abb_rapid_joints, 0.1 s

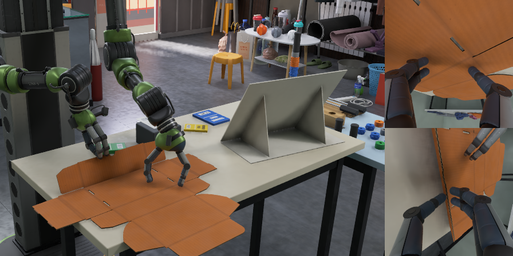R joints -27 -10 109 9 -101 26, 434 -42 879, 57 14 -81, 82 -3 58, 7, tips 0 -14 145, 12 10 146, -12 10 147. L joints -16 8 79 -27 -52 -102, 600 78 826, 24 -33 -91, 74 68 -5, 76, tips 0 47 146, 12 -46 147, -12 -46 147. Torso joints 714. Base. Camera 1690 -741 1555, -71 60 -38, 63 77 3
T_ROB_R: MoveAbsJ [-27.3,-9.7,109.4,8.9,-100.5,25.5], vmax, fine, tool0;
T_ROB_R: g_MoveTo 6.7;
T_ROB_R: Set_thumb [0.0,-13.7,144.6];
T_ROB_R: Set_index [11.5,9.9,146.3];
T_ROB_R: Set_middle [-11.5,10.4,146.5];
T_ROB_L: MoveAbsJ [-15.7,8.0,78.9,-26.8,-51.5,-102.2], vmax, fine, tool0;
T_ROB_L: g_MoveTo 75.6;
T_ROB_L: Set_thumb [0.0,46.7,145.6];
T_ROB_L: Set_index [11.5,-46.2,146.9];
T_ROB_L: Set_middle [-11.5,-45.7,146.7];
Set_torso [714.2];
Set_base [0.0,0.0,0.0];

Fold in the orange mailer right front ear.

T_ROB_R: MoveAbsJ [-24.8,-10.4,113.3,9.5,-105.2,20.6], vmax, fine, tool0;
T_ROB_R: g_MoveTo 44.1;
T_ROB_R: Set_thumb [0.0,-32.4,145.2];
T_ROB_R: Set_index [11.5,29.5,146.3];
T_ROB_R: Set_middle [-11.5,30.0,146.5];
T_ROB_L: MoveAbsJ [-15.7,8.5,75.9,-27.7,-49.4,-100.8], vmax, fine, tool0;
T_ROB_L: g_MoveTo 75.9;
T_ROB_L: Set_thumb [0.0,46.5,145.9];
T_ROB_L: Set_index [11.5,-45.9,147.0];
T_ROB_L: Set_middle [-11.5,-46.0,146.7];
